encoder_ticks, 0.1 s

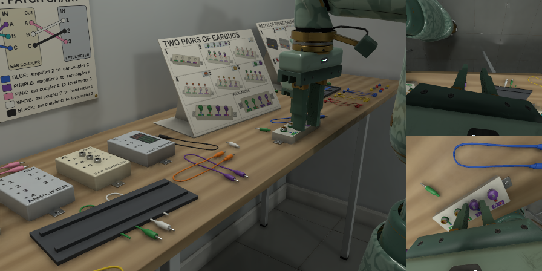R joints 112 14 -127 111 108 -63 144, 401 -56 40, -1 1 -100, -57 -82 0, 26. L joints 83 101 -68 132 133 -113 -138, 308 427 189, -1 0 -100, 45 89 0, 29. Torso joints 287. Base. Camera 211 1090 405, 38 -86 -35, -92 -40 0
3324,2205,604,3306,3280,1335,3681,26,2990,3197,1270,3552,3563,762,479,29,287,0,0,2048

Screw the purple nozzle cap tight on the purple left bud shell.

3295,2228,640,3304,3275,1289,3382,26,2990,3197,1270,3552,3563,763,478,29,287,0,0,2048
